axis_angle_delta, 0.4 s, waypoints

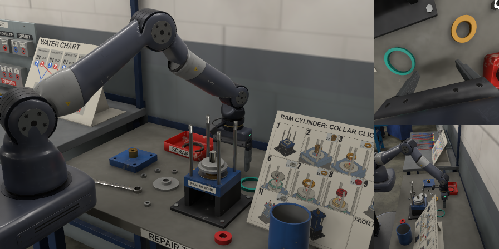R 601 -234 37, 0 0 -100, 0 100 0, 94. Base. Camera -528 -850 665, 77 53 -36, 57 -82 -2

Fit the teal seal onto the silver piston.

position: -1.2 -3.0 0.0; rotation: 0.00 0.01 -1.00 23.8
base: 0.0 0.0 0.0
